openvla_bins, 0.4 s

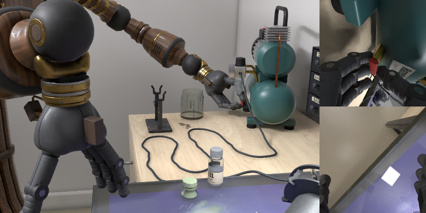R -117 132 534, 0 96 28, 61 -23 76, 126, tips 0 -75 145, 23 74 147, 0 74 147, -23 74 147. L 258 -16 1258, 61 57 -56, 42 -82 -38, 8, tips 0 14 144, 23 -8 145, 0 -11 146, -23 -7 144. Camera 356, 0 -96 -28

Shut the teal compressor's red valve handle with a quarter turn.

128 128 128 128 128 128 255 128 128 128 128 128 128 128 128 128 128 128 128 128 124 128 128 128 128 0 128 135 131 128 127 129 128 124 130 128 128 128
